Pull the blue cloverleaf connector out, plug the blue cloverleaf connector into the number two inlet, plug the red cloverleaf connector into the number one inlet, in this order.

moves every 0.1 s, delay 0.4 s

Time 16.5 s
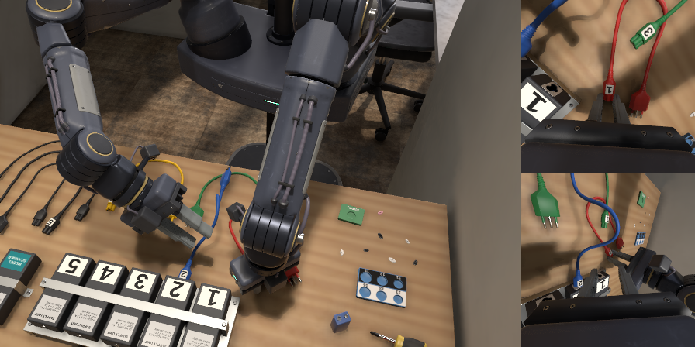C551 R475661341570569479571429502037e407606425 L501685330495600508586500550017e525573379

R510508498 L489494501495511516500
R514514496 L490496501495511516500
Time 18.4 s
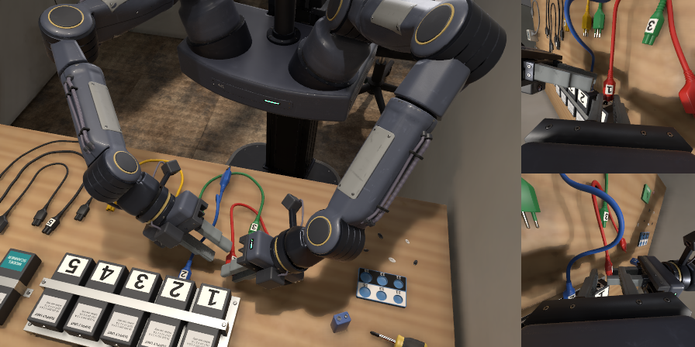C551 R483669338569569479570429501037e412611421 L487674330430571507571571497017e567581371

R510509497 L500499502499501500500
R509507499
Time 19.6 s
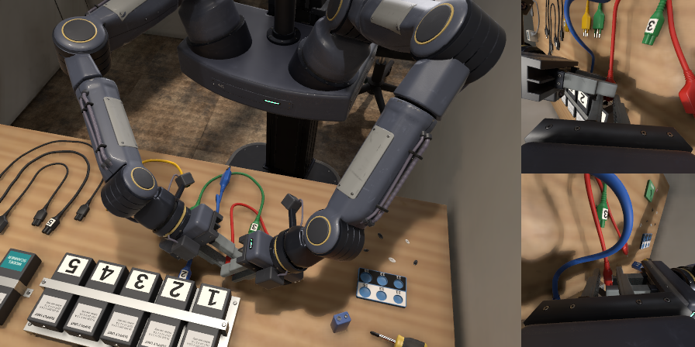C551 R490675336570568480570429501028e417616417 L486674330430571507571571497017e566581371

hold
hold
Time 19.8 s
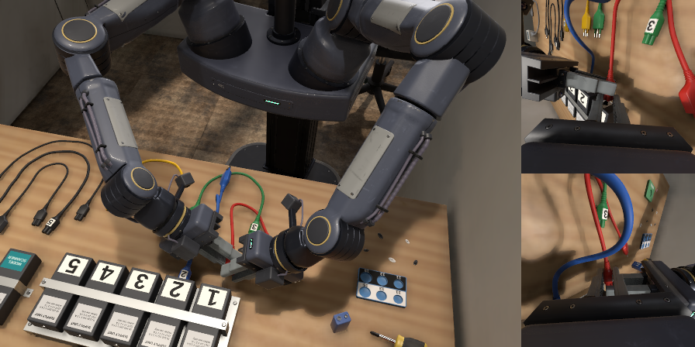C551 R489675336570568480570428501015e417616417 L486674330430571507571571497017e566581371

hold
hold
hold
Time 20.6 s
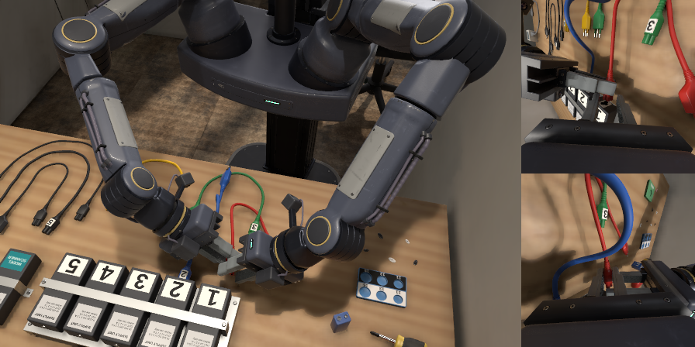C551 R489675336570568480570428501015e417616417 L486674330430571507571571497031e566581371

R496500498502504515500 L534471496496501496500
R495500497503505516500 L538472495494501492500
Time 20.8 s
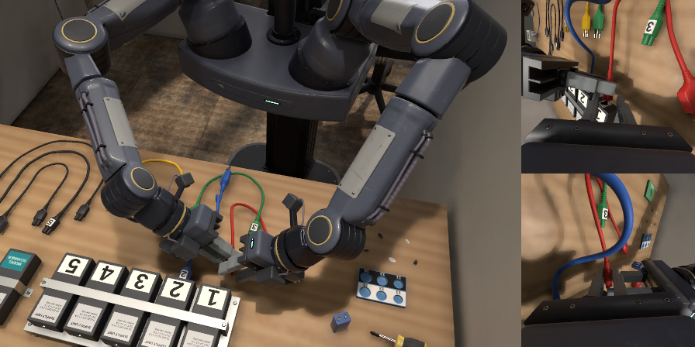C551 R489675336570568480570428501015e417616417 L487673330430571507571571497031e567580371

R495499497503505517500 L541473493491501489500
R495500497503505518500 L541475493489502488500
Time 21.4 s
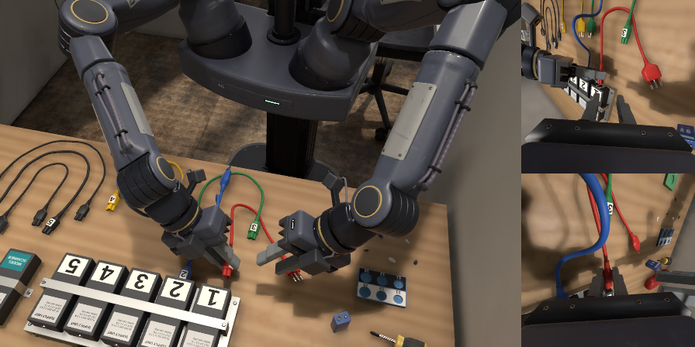C551 R488675334550584479585448493015e425603414 L506659327437577501577563490031e574565382

R496505501502505517500 L508495500
R496505501502505517500 L502497501
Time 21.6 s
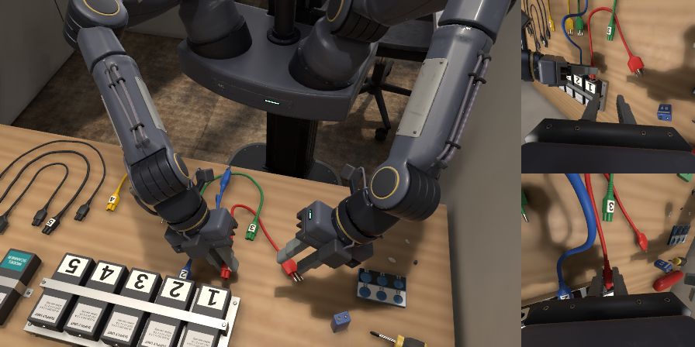C551 R487676333538590479591459490015e430599412 L514654326443582496582555484031e575560386

R496505501502504515500
R497504502502503513500
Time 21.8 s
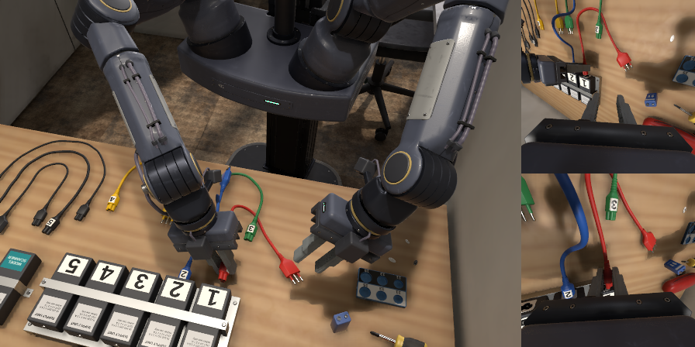C551 R485677333526594480595471486015e436596411 L520651324449585492585549481031e575557390

R497501502501502508500
R499500501
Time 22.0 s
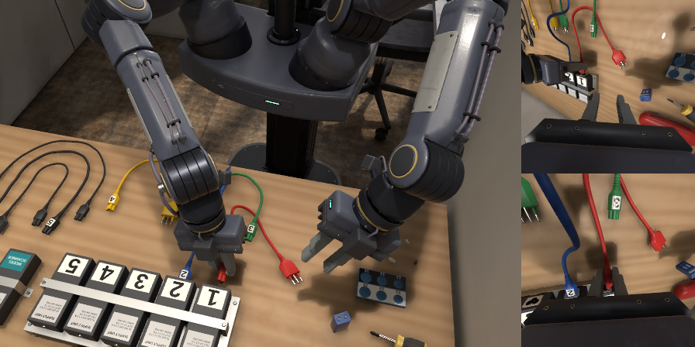C551 R485678333514597481597482482015e442594410 L522650324450586490586547479031e575555391

hold
hold
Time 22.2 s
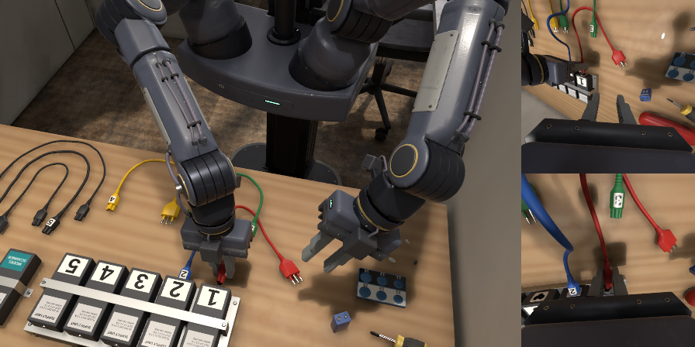C551 R484679333503598482598493479015e448594409 L522650324450586490586547479031e575555391

hold
L500499501
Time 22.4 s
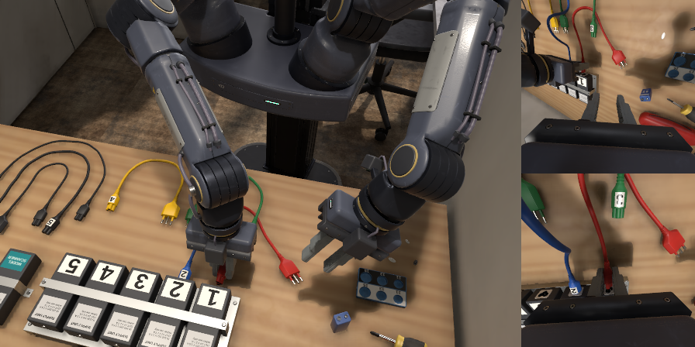C551 R484680333496599483597500477015e452594408 L522650324450586490586547479031e575555391

R499499500
R498500498501500499500
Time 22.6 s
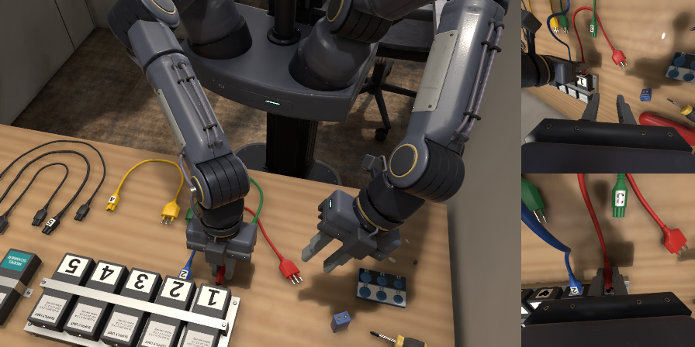C551 R483680333496598483597501477015e452594408 L522650324450586490586547479031e575555391

R498500496
R498500495
R499499495
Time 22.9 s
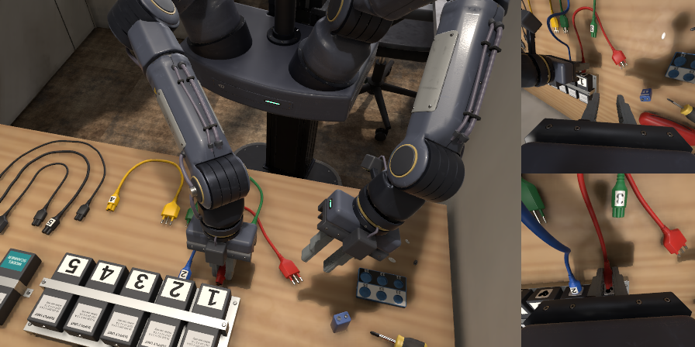C551 R484680333496598483597500477015e452594408 L522650324450586490586547479031e575555391

R499499496
R498499495
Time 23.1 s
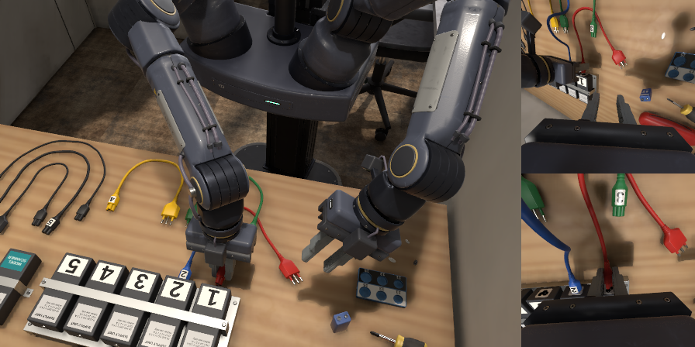C551 R483680332496599484597500478015e452595408 L522650324450586490586547479031e575555391

R497499494
R498500494
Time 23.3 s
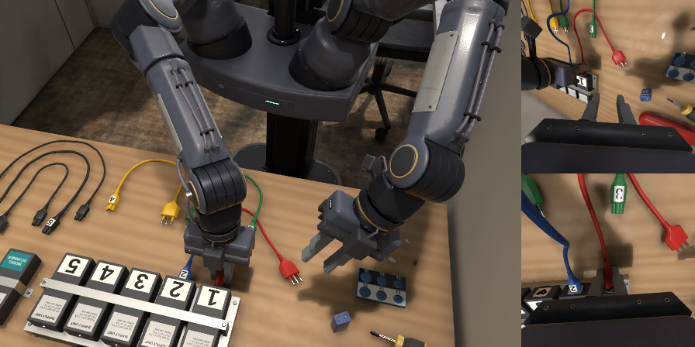C551 R483680331497599484597500477015e453597408 L522650324450586490586547479031e575555391

R498500493
R498500492
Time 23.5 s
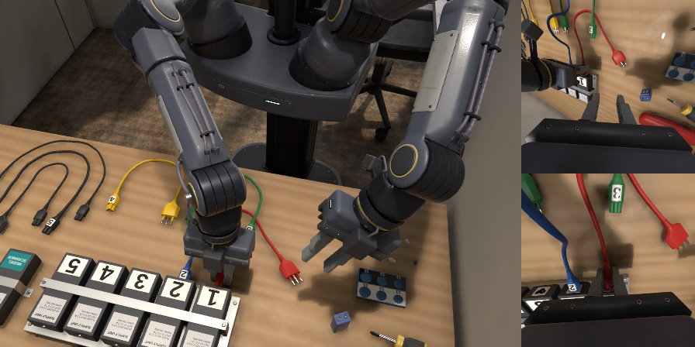C551 R483680330497599485597500477015e454598407 L522650324450586490586547479031e575555391

R497500491
R497500489
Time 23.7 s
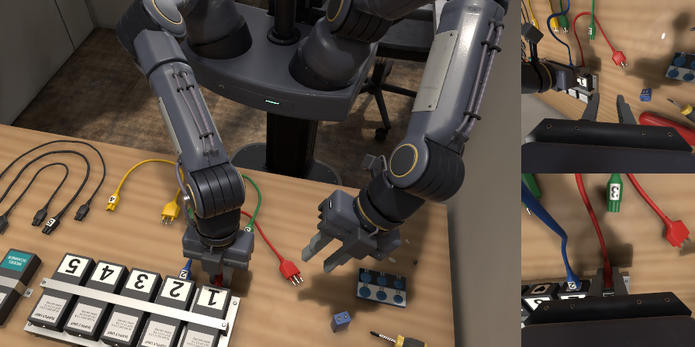C551 R483680329497599485597500477015e455599407 L522650324450586490586547479031e575555391

R497500490
R497500490
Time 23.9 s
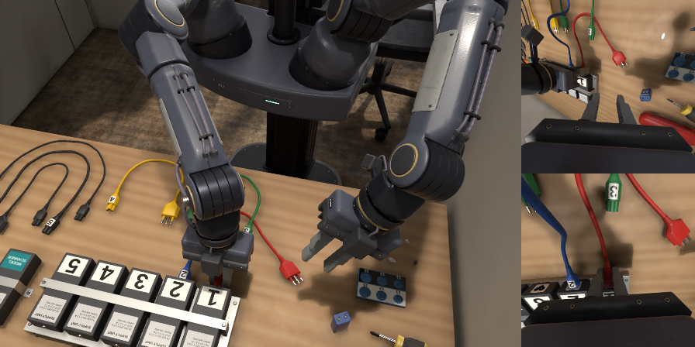C551 R482680329497599485597500477015e456600407 L522650324450586490586547479031e575556391

R497500489
hold
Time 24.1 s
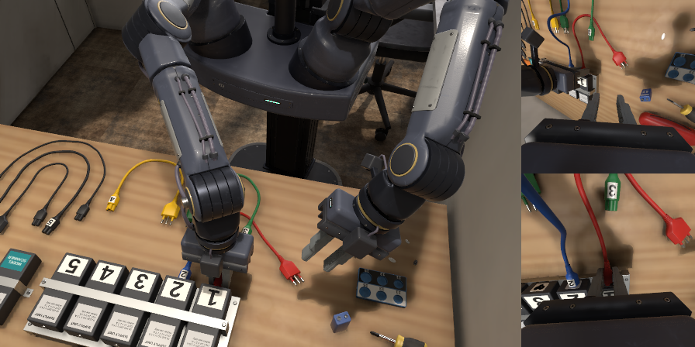C551 R482680328497599486597500477015e457601407 L522650324450586490586547479031e575556391

R498500492
R498500494
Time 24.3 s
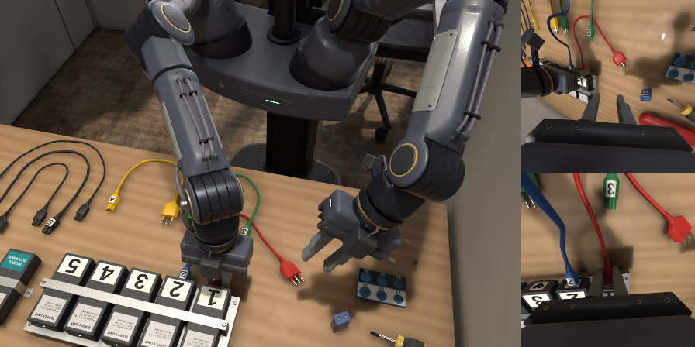C551 R482680327496599487597500477015e458603406 L522650324450586490586547479031e575556391

R499500497
R499500499
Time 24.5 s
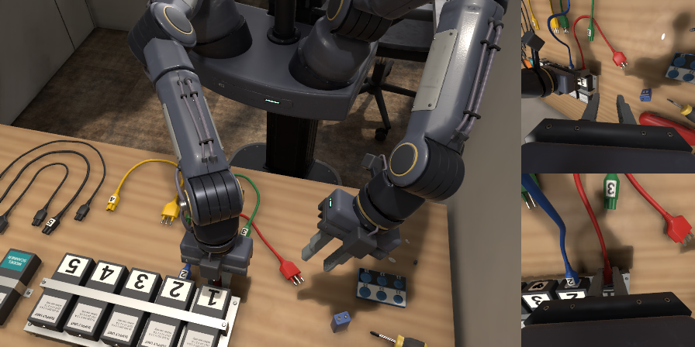C551 R482680327497599487597500478015e459604406 L522650324450586490586547479031e575556391

R500499502
R501499504
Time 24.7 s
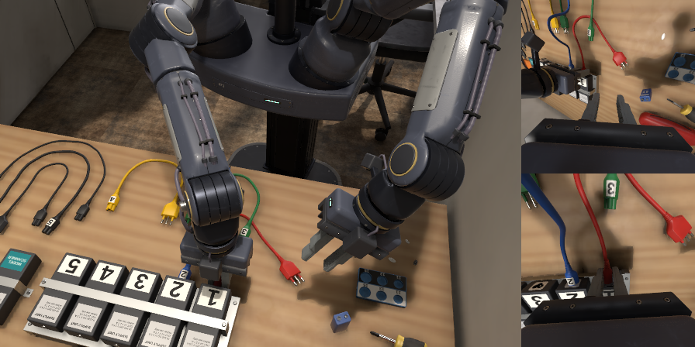C551 R482680327497599487597500477015e459603406 L522650324450586490586547479031e575556391

R501499505
hold
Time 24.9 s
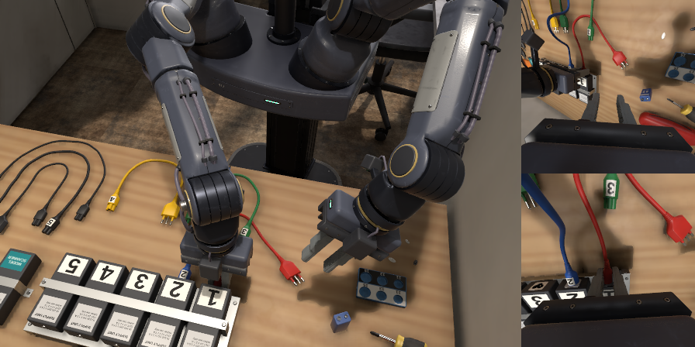C551 R482680327497599487597500477015e458602406 L522650324450586490586547479031e575556390

hold
R500498503500500500500
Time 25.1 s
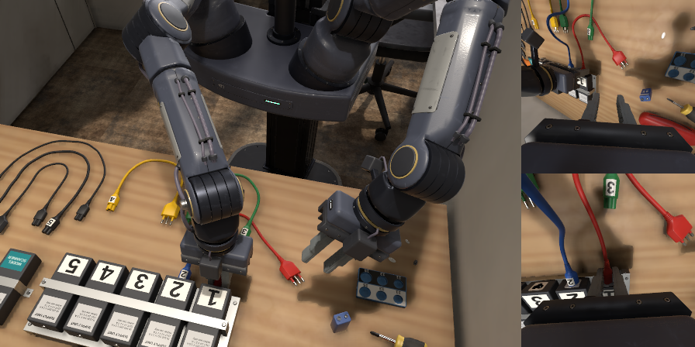C551 R482680327497599485597500477015e456601406 L522650324450586490586547479031e575556391

hold
R500498502
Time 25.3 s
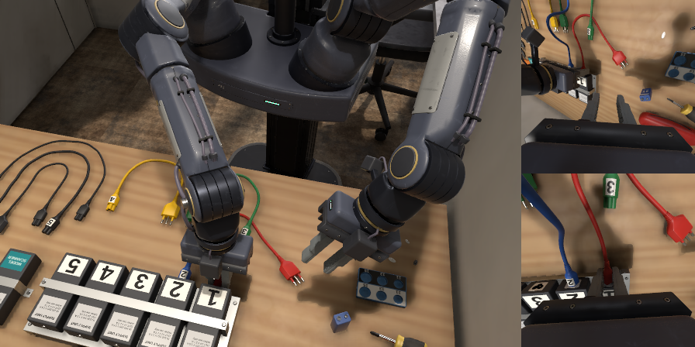C551 R482680327496599484597500477015e455599407 L522650324450586490586547479031e575555391

hold
R499499502
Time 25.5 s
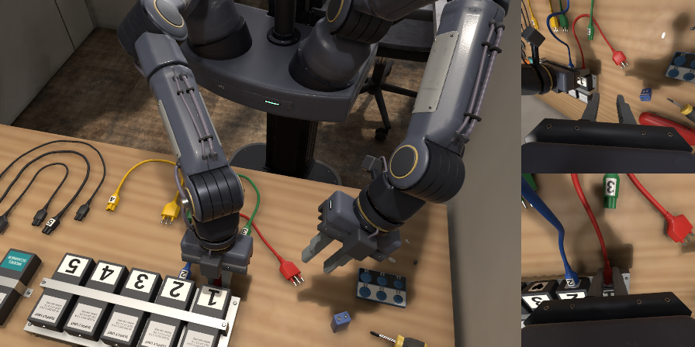C551 R482680327497599484597500477015e455599407 L522650324450586490586547479031e575555391

hold
hold
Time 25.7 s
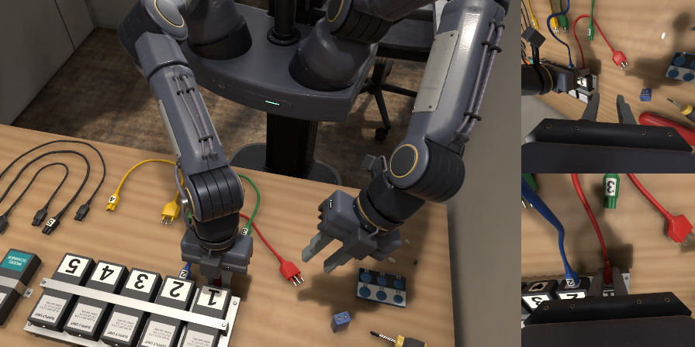C551 R482680327497599484597500477015e455599407 L522650324450586490586547479031e575555391

hold
hold
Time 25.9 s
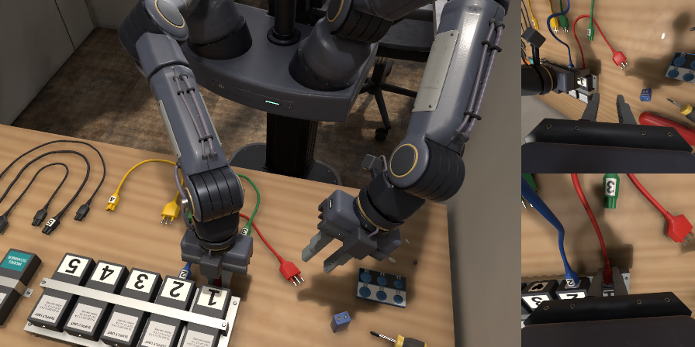C551 R482680327497599484597500477015e455600407 L522650324450586490586547479031e575555391

hold
hold
hold
hold
R499499501500500500521
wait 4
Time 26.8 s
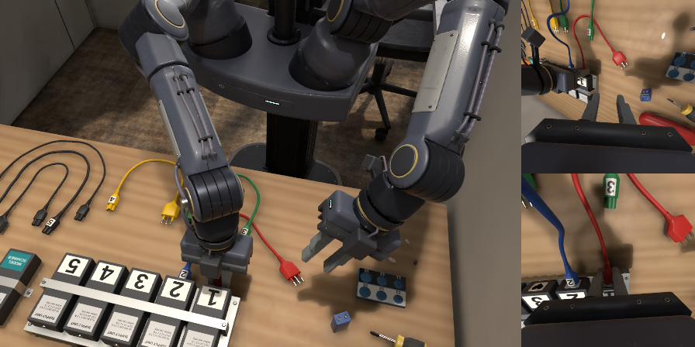C551 R482680327497599484597499477015e455600407 L522650324450586490586547479031e575555391

R500499502
R501495504
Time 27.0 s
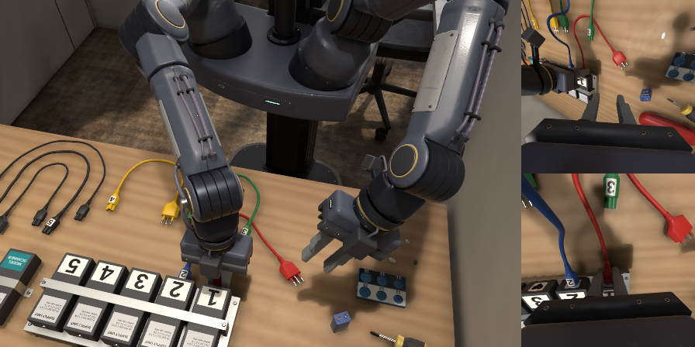C551 R482680327497599484597499477015e456600407 L522650324450586490586547479031e575555391

R501489506
R501479508500500500500
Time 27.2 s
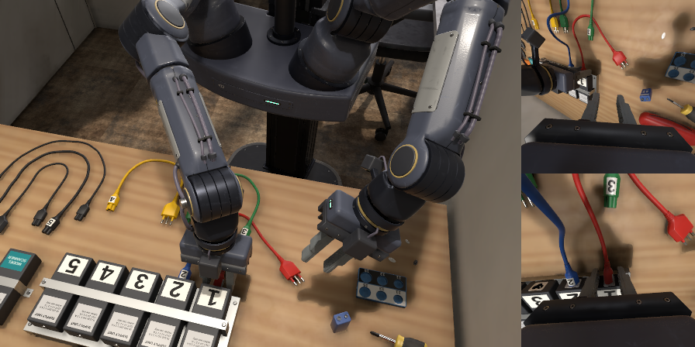C551 R482680327497599484597500477036e456600407 L522650324450586490586547479031e575555391

R500472508
R497464509
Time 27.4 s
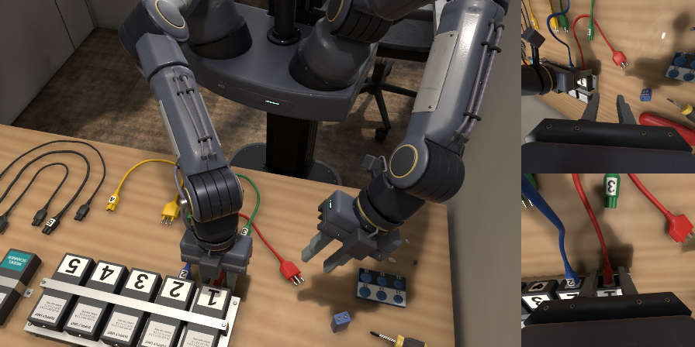C551 R482680327497599484597500477036e456600407 L522650324450586490586547479031e575555391

R492460511
R489462512
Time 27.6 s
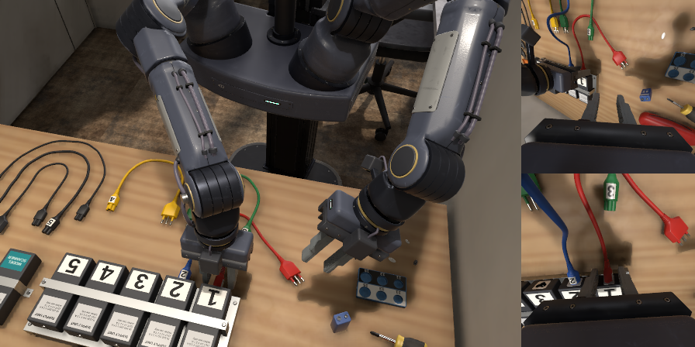C551 R482677328497599484597500477036e455598407 L522650324450586490586547479031e575555391

R487467511
R489474509
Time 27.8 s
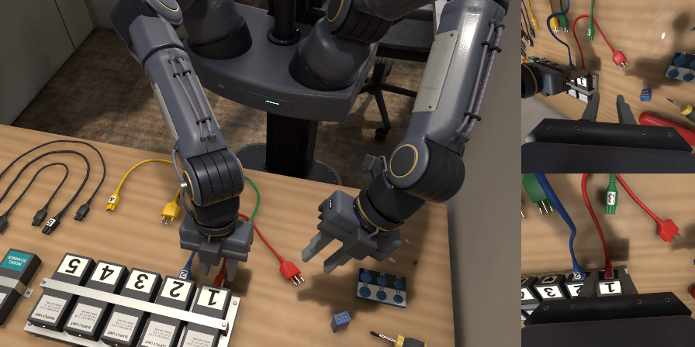C551 R482671330497599484597500477036e454593408 L522650324450586490586547479031e575555391

R491482507
R495489505
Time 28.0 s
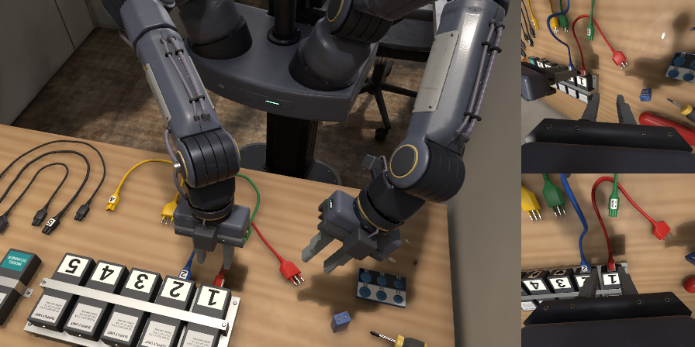C551 R480663332497599484597500477036e451587410 L522650324450586490586547479031e575555391

R497494503
hold
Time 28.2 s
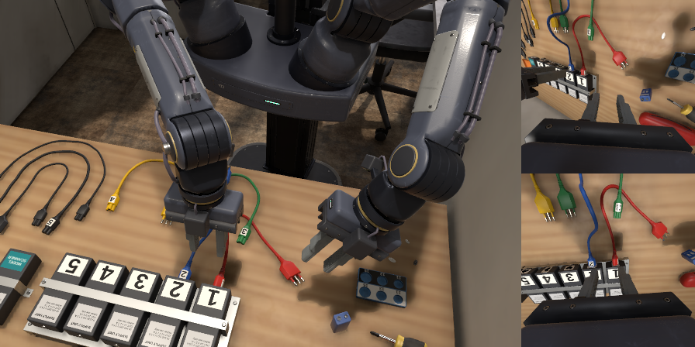C551 R478656334497599484597500477036e448582413 L522650324450586490586547479031e575555391

hold
hold
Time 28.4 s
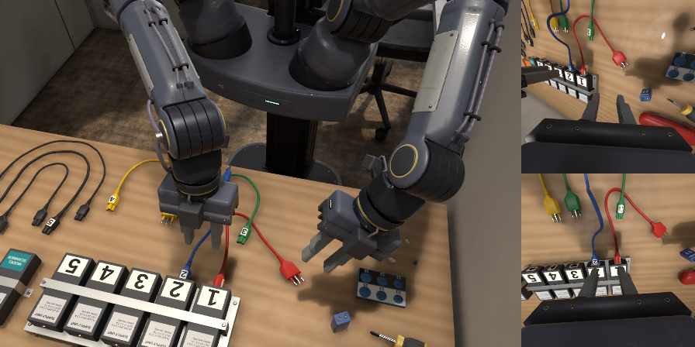C551 R477653335497599484597500477036e447579414 L522650324450586490586547479031e575555391

hold
hold
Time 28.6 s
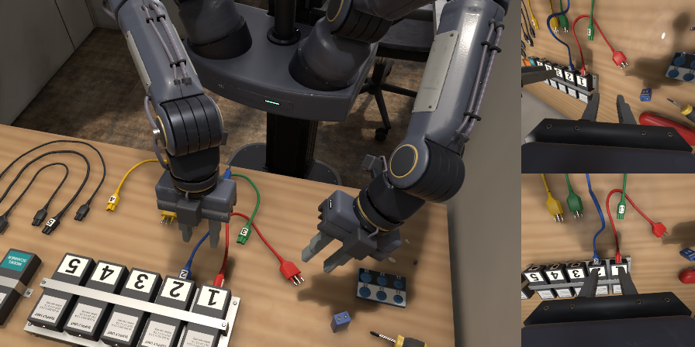C551 R476653335497599484597500477036e446578415 L522650324450586490586547479031e575555391

hold
hold
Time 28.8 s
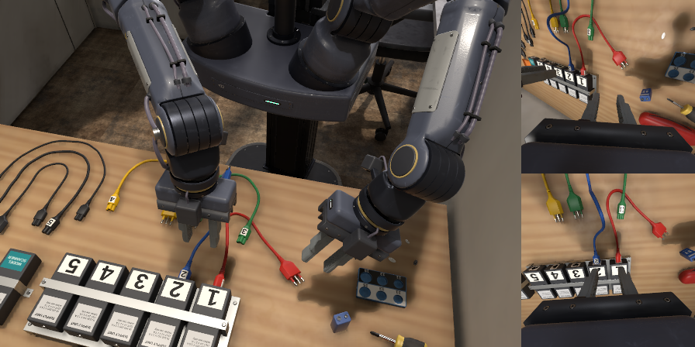C551 R476653335497599484597500477036e446578415 L522650324450586490586547479031e575555391

hold
hold
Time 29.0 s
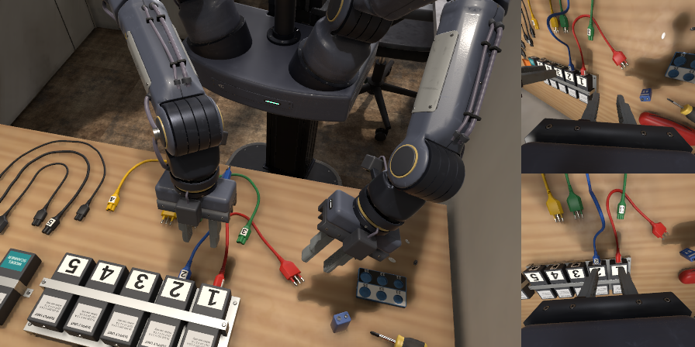C551 R476653335497599484597500477036e446578415 L522650324450586490586547479031e575555391

hold
hold
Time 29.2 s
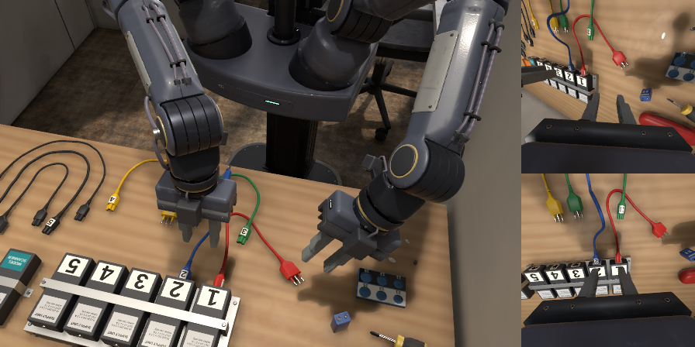C551 R476653335497599484597500477036e446578415 L522650324450586490586547479031e575555391

done
